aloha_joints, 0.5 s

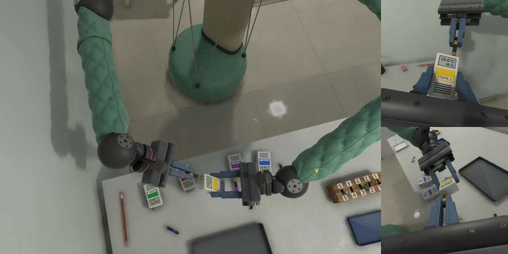R joints 68 -14 -63 54 100 -73 117, 763 486 207, -39 71 -59, 88 48 0, 7. L joints 33 85 -55 99 5 35 -127, 735 559 163, 66 -73 -17, -75 -61 -24, 44. Torso joints 648. Camera 845 560 923, -25 -21 -95, -65 76 0
[0.567, 1.481, -0.953, 1.719, 0.086, 0.610, -2.223, 0.40, 1.184, -0.246, -1.105, 0.940, 1.741, -1.267, 2.042, 0.06, 0.648]

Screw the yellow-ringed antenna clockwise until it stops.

[0.568, 1.481, -0.952, 1.718, 0.086, 0.615, -2.225, 0.31, 1.199, -0.240, -1.131, 0.938, 1.774, -1.253, 2.827, 0.00, 0.648]
